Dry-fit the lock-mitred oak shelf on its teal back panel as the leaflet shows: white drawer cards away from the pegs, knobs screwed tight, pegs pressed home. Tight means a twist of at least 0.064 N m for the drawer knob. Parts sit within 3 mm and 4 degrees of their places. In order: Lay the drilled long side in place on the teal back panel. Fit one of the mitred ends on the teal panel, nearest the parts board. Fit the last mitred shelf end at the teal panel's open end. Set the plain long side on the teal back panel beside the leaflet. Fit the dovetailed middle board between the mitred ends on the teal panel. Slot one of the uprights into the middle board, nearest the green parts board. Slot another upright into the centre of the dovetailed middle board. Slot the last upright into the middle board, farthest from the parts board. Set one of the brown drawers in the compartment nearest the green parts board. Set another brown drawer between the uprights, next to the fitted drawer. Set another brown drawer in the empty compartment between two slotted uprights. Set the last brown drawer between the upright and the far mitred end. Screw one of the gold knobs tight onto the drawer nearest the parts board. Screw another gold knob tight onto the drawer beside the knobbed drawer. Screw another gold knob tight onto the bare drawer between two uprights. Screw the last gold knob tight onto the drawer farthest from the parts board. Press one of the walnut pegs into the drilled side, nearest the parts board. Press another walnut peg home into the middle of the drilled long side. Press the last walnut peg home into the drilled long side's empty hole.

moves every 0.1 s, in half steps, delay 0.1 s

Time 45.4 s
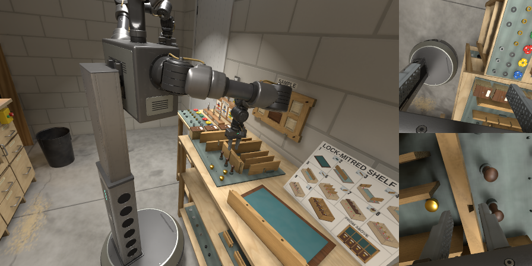C527 R562638475500600500406500466034e581544424 L446537592500600500593500537110e386467577

R502534499
R500534500
R500534500e496514508
R500528500
R500516500
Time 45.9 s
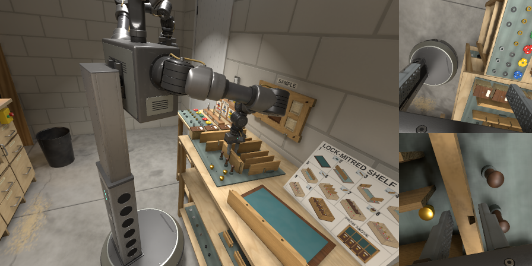C527 R562646475499600500406499466034e580548424 L446537592500600500593500537110e386467577

hold
hold
hold
R500500500500500500466
hold
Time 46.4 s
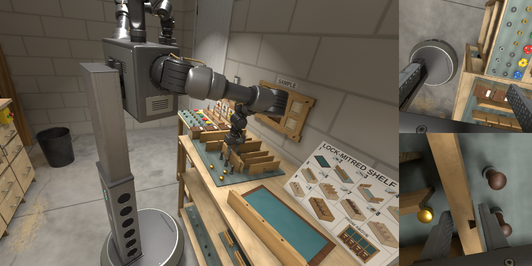C527 R562647475500600500406500466034e580549425 L446537592500600500593500537110e386467577

hold
hold
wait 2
R500488500
R499468498500498500500
R501438494500494500500
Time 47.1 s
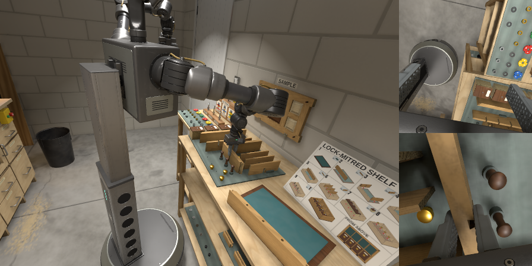C527 R562647475500600500406500466021e580549425 L446537592500600500593500537110e386467577

R504408485500488500500
R507396474500478500500e514412471
R507404460500468500500e512408461
R508426451500460500500
R509448448500458500500e503446447
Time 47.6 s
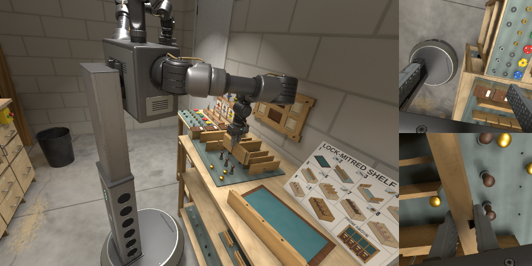C527 R563627471500600500411500453021e582533419 L446537592500600500593500537110e386467577

R511466447500456500500e500456452
R512478449500458500500e498466453
R512484449500458500500
R510488450500458500500
R509494448499458498500
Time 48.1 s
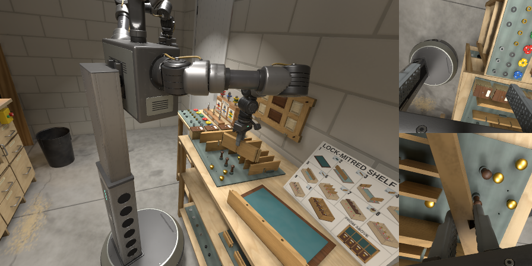C527 R565619458500600501434500425021e583524406 L446537592500600500593500537110e386467577

R510498450499458498500
R510500450500458500500
R510502450500458500500
R510504450500458500500
R510504450500458500500
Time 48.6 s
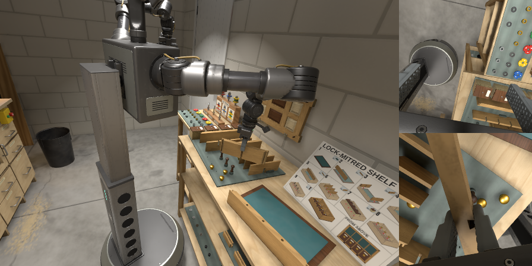C527 R568619446500600500465500406021e581524392 L446537592500600500593500537110e386467577

R509504448500458500500
R509504448500458500500e485500448
R509504448500458500500e483500449
R510504450500458500500
R510504450499458498500
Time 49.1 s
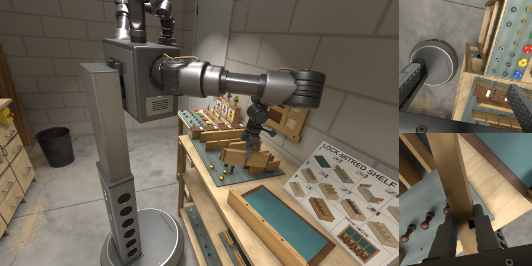C527 R570620433500600500500500400021e578525379 L446537592500600500593500537110e386467577

R510504450499458498500
R510504450500458500500
R510504450500458500500
R510508453500462500500
R507512460500466500500
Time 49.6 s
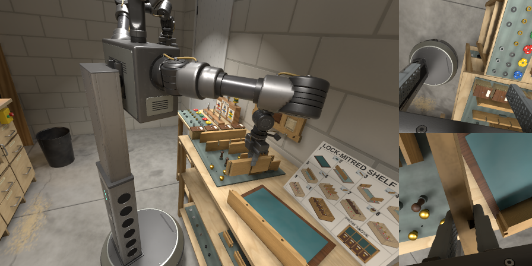C527 R573621421500600500535500406021e573527366 L446537592500600500593500537110e386467577

R505518468500472500500
R504526478500480500500
R503526486500488500500
hold
hold
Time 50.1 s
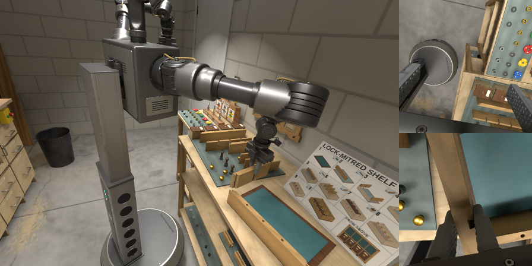C527 R575627414500600500555500416021e569530360 L446537592500600500593500537110e386467577

hold
hold
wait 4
R498500501
R498504501
R500508500
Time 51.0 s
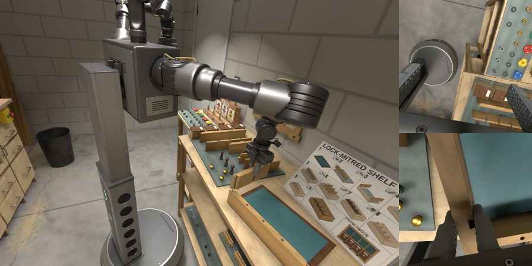C527 R575627414500600500555500417021e569530360 L446537592500600500593500537110e386467577

R500510500
R500510500
R498510501
R499508498
hold
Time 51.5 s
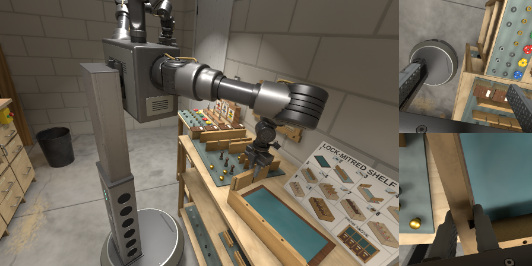C527 R575630414500600500555500417021e570531361 L446537592500600500593500537110e386467577

hold
hold
R500516500
R501536502
R501552502
R501556502
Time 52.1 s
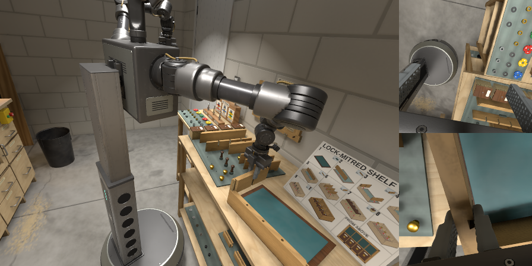C527 R575634414500600500555500416021e570532362 L446537592500600500593500537110e386467577

R501552502
R501544502
R500534500
R500524500
R500512500
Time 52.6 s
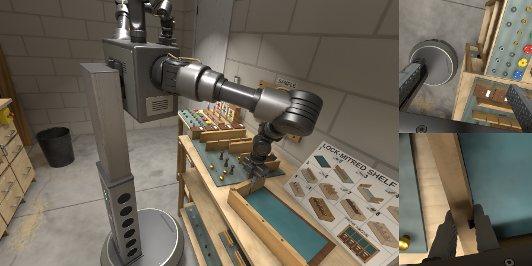C527 R575646414500600500555500417021e572537367 L446537592500600500593500537110e386467577

hold
hold
R500500500500500500512
hold
hold
hold
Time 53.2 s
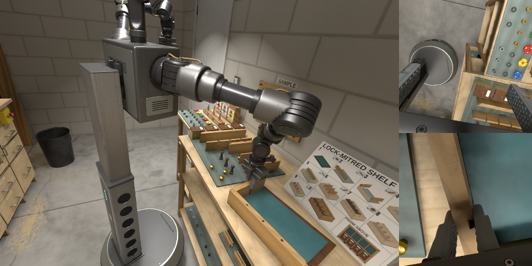C527 R575648414500600500555500417022e573538367 L446537592500600500593500537110e386467577

R499498498
R499480498
R498458501
R499440510
R500436522498502501500
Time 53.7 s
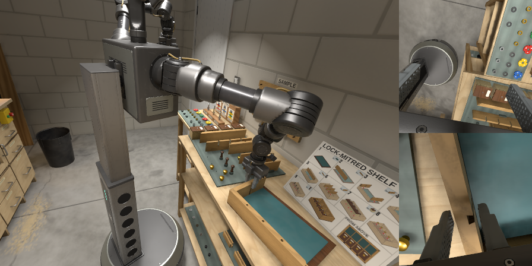C527 R575644414500600501555500417033e572537365 L446537592500600500593500537110e386467577

R505448547498504501500
R508464574498506501500
R512482598500506500500
R512490612500508500500
R512496619500508500500
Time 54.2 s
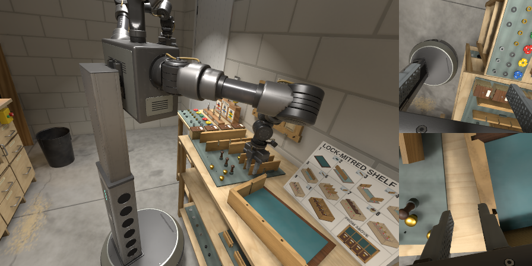C527 R576633427500600500552500415033e576533375 L446537592500600500593500537110e386467577

R511498622500508500500
R511500622500510500500
R511500622500510500500
R513500621500508500500
R513500621500508500500
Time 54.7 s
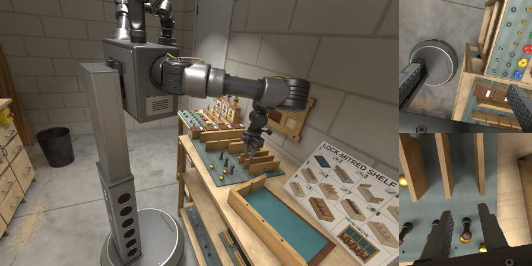C527 R579633456500600500545500411033e583534404 L446537592500600500593500537110e386467577

R513500621502510499500
R512498619501510497500
R512500617501508497500
R511500610500508500500
R510506599500508500500
